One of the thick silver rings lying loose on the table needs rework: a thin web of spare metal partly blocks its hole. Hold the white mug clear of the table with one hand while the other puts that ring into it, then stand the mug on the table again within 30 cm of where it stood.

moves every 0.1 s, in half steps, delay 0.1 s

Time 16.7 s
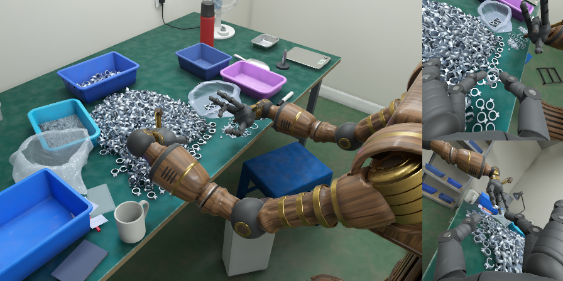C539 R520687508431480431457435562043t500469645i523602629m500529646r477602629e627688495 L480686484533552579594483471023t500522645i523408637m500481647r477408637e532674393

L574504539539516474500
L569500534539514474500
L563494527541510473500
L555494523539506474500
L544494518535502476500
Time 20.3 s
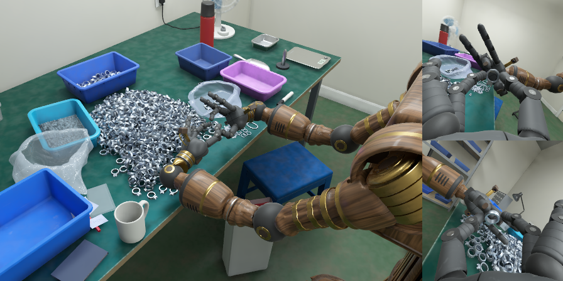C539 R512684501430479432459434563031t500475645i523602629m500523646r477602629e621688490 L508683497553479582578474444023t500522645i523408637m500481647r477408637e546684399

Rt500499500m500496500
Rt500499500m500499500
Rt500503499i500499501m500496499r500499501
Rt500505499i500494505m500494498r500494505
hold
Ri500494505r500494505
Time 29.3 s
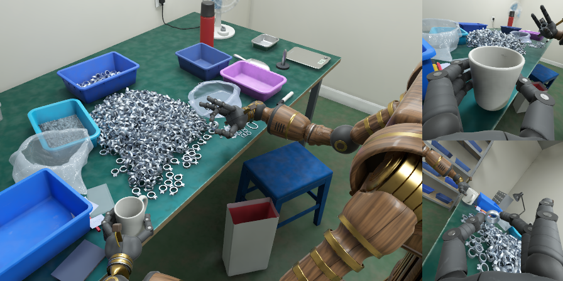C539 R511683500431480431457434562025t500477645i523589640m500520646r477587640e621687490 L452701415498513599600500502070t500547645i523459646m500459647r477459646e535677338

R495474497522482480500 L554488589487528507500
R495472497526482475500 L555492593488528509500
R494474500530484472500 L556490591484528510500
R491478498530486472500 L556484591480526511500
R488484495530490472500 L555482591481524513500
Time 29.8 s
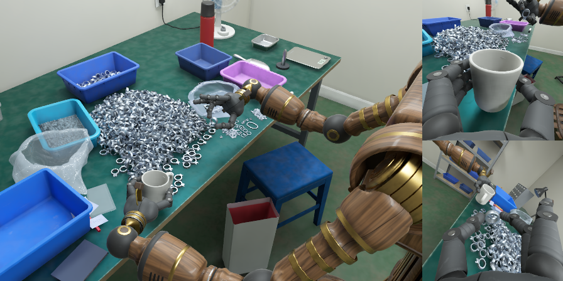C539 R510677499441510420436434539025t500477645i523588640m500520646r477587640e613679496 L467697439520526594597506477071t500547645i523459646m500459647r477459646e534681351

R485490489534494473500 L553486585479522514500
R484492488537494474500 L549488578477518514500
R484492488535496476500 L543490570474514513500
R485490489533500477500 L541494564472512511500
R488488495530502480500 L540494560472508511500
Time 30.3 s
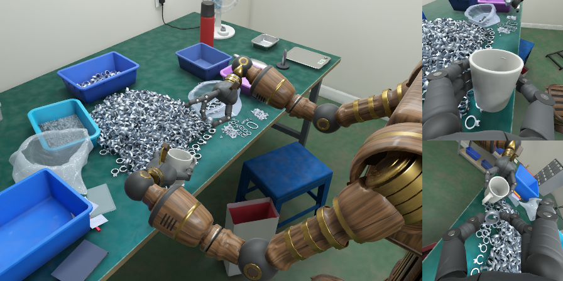C539 R506676498453545424419444517025t500477645i523588640m500520646r477587640e602669495 L480695460532546583590511459070t500547645i523459646m500459647r477459646e535683373

R491488498527502483500 L535494555474504511500
R494490500519502487500 L531490550474502511500
R498492501511502493500 L530484546474500511500
R500496500505500497500 L526480539478496512500
L520480530482496509500
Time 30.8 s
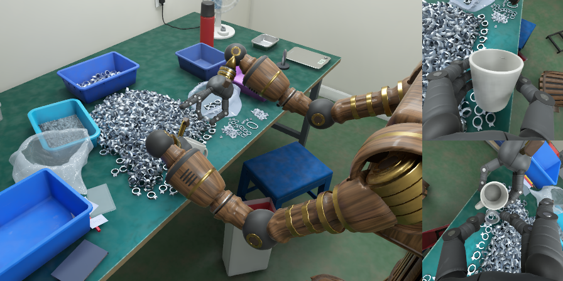C539 R504674497461569439411455507025t500477645i523588640m500520646r477587640e596663491 L490693477529571564587508451070t500547645i523459646m500459647r477459646e539681393

L513482519487496505500
L509488510491498504500
L505494503
hold
hold
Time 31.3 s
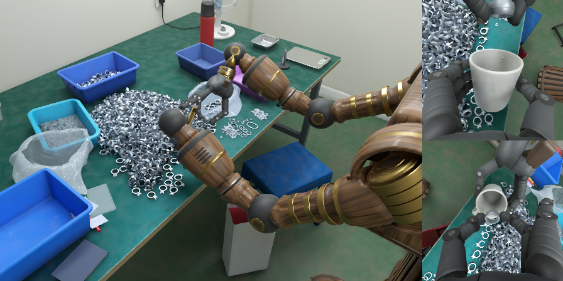C539 R504674497462570439410456506025t500477645i523588640m500520646r477587640e595662491 L494690482523579556588507453070t500547645i523459646m500459647r477459646e543680402

R499502496
R498506492
R493516487
R490524484
R489526480
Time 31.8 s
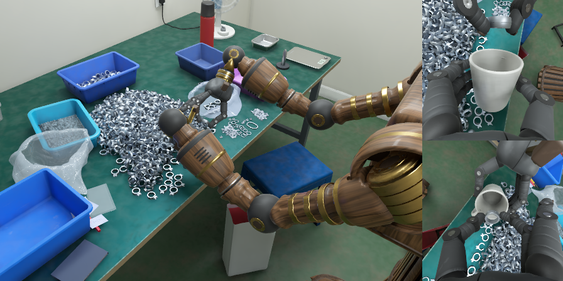C539 R502677495462570439410456506025t500477645i523588640m500520646r477587640e595663490 L494690482523579556588508453070t500547645i523459646m500459647r477459646e543680402

R486526479501500502500
R488522478
R492518484
R495512489
R498506492
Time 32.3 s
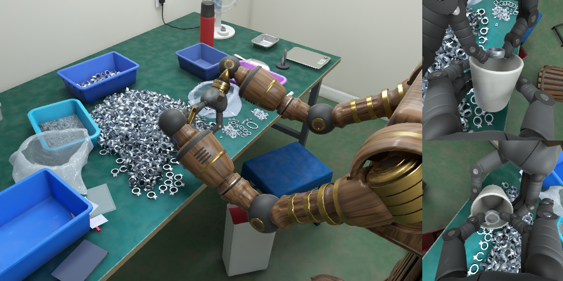C539 R499683490461570439411455506025t500477645i523588640m500520646r477587640e594664486 L494690482523579556588508453070t500547645i523459646m500459647r477459646e543680402

R499502496
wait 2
Ri500504497m500496499
Rt500501500i500501499m500499500
Rt500499500i500501500m500501500
Rt500498500m500502500
Rt500497500m500503500
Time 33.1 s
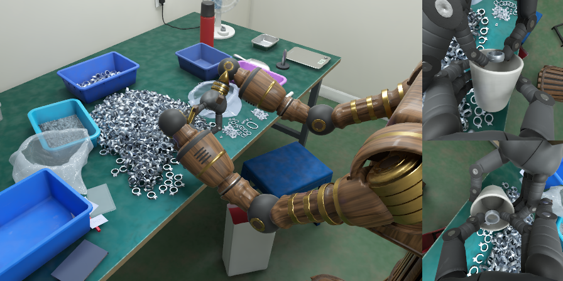C539 R499684489461569439411455506026t500477645i523587641m500521646r477587640e594665485 L494690482523579556588507453070t500547645i523459646m500459647r477459646e543680402

Rt500498500
hold
Rm500503500
hold
Rt500498500m500504501
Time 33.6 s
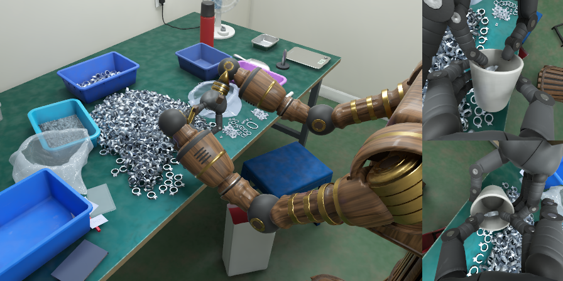C539 R499684489461569439411455506028t500475645i523589640m500521646r477587640e594665485 L494690481523579556588507453070t500547645i523459646m500459647r477459646e543680402

Rm500504501
hold
Rt500498500m500504501
R502496499m500505501
R506486509t500498500 L502494499
R514474523t500498500
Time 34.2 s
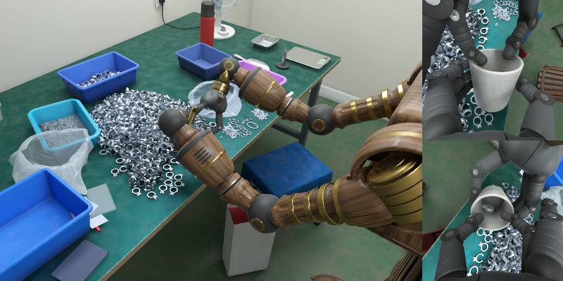C539 R499683490461569439411455506032t500474645i523589640m500523646r477587640e594665485 L494690482523579556588507453070t500547645i523459646m500459647r477459646e543680402

R525462549502502501500t500500501i500502499m500501500r500504498 L502494499
R535456572504506501500t500501500i500508494m500499500r500509494
R539466587509510502500t500501500i500509493r500512492 L497500495504500499500
R537478594513512503500r500510493 L493506487507502496500
R532486583513512501500i500507494r500507495 L486512477513504493500
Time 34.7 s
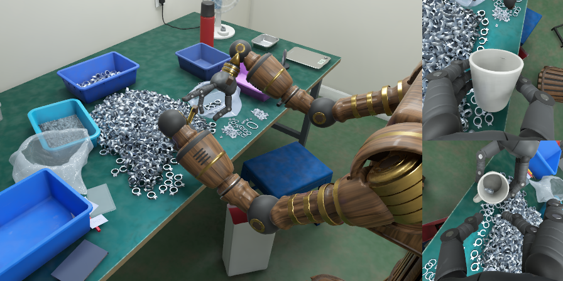C539 R507675508457572446412454509034t500474645i523596635m500525647r477597634e598664494 L493690481524578558588508453070t500547645i523459646m500459647r477459646e542680401

R528488567511510501500r500504497 L479516468520504491500
R520492546507508502500i500504497 L472514456526502489500
R513494528504504501500 L466508449528500489500
R507496511 L463504445528496489500
L460500442528494489500
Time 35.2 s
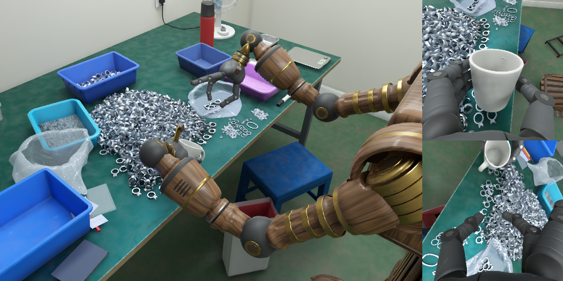C539 R512672522452575454413452512033t500474645i523602629m500525647r477602630e603664503 L487694472532563571588509453070t500547645i523459646m500459647r477459646e537682386

L456500435528490487500
L453498430528486487500
L451502422528482487500
L447506415526480487500
L442506410523476486500
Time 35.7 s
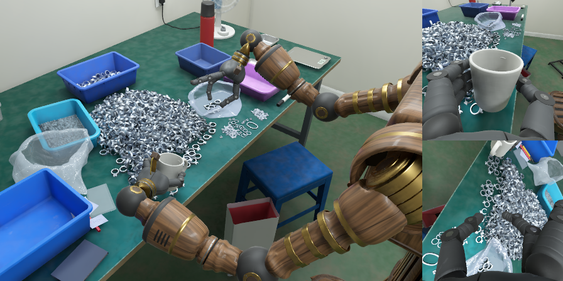C539 R512672522453575454413452511033t500474645i523603629m500525647r477602629e603664503 L473694451527536589594509468070t500547645i523459646m500459647r477459646e533682364

L439502408521474486500
L441500406518472489500
L443498405516472492500
L446502411515474494500
L451508422511476495500
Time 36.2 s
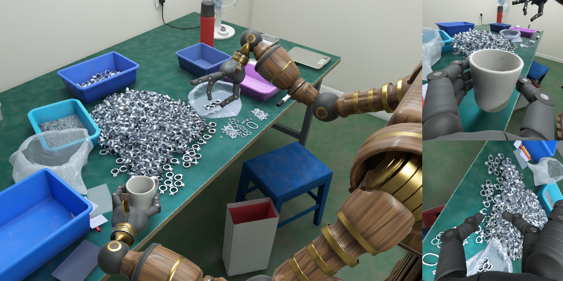C539 R512672522453575454413452511033t500474645i523603629m500525647r477602629e603664503 L457695428508518598600503491070t500547645i523459646m500459647r477459646e533678344

R501500502 L466526447507482496500
L483540473503490497500
L496538491
L502526499
L502512501
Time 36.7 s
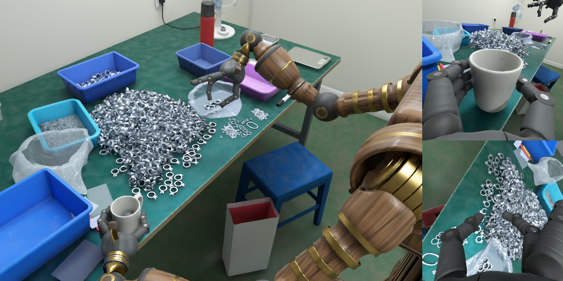C539 R512672523453575454413452511033t500474645i523603629m500525647r477602629e603664503 L448703415495512599600500505070t500547645i523459646m500459647r477459646e533677340

hold
hold
R502498499
L500500500
L500504500
L500506500
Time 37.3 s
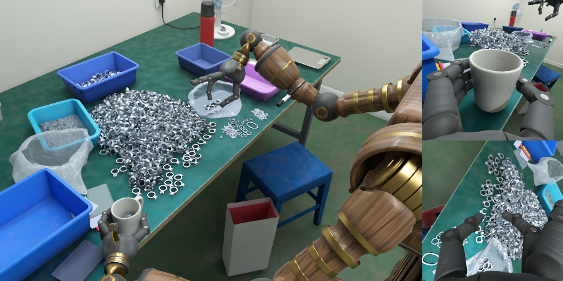C539 R512672523453575454413452511033t500474645i523603629m500525647r477602629e603664503 L448704415495513599600500505070t500547645i523459646m500459647r477459646e533677342

L502506499
L502506499
L500506500
L501508502
L501510502500500500500
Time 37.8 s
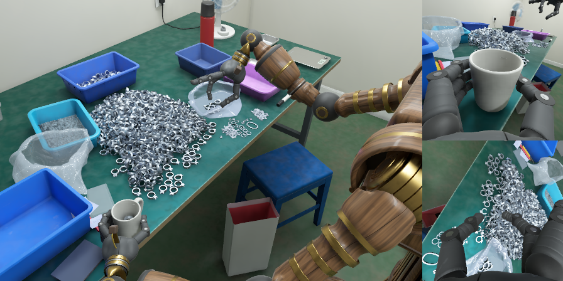C539 R513672522453575454413452511033t500474645i523603629m500525647r477602629e603664503 L448706415495512599600500505070t500547645i523459646m500459647r477459646e533677343

L500500500
hold
hold
hold
hold
hold
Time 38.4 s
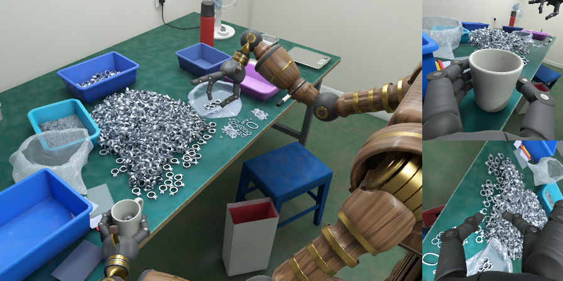C539 R513672523453575454413452511033t500474645i523603629m500525647r477602629e603664503 L448706415495512599600499505070t500547645i523459646m500459647r477459646e533677343

L500498500
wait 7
Lt500477497i500513499m500513499r500512499
Lt500489500i500506500m500506500r500505500
Lt500501500i500499500m500499500r500499500
Lt500502500i500498500m500498500r500498500
Lt500503500i500497500m500497500r500497500
Lt500503500i500496500m500496500r500496500
Lt500509500i500489500m500489500r500489500
Lt500512500i500484500m500484500r500484500
Lt500510500i500487500
Li500493500
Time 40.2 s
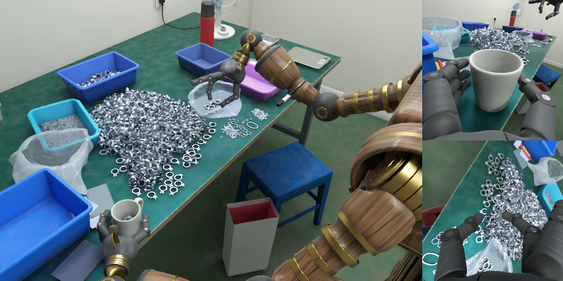C539 R513672523453575454413452511033t500474645i523603629m500525647r477602629e603664503 L448706415495512599600500505092t500557645i523447647m500447647r477447647e533677343

hold
Lt500501500
hold
hold
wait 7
L501498489
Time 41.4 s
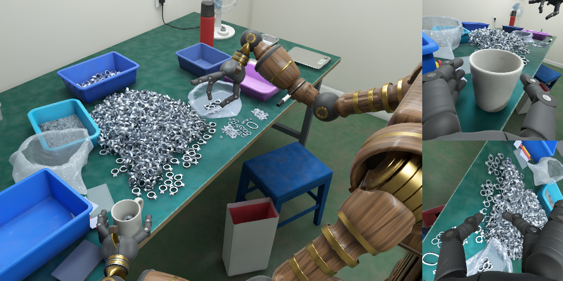C539 R513672523453575454413452511033t500474645i523603629m500525647r477602629e603664503 L448706415495512599600500505104t500562645i523440647m500440647r477440646e533677343

L502498475
L503494450
L505488422499502502500
L504478410499504504500
L504472410497506505500
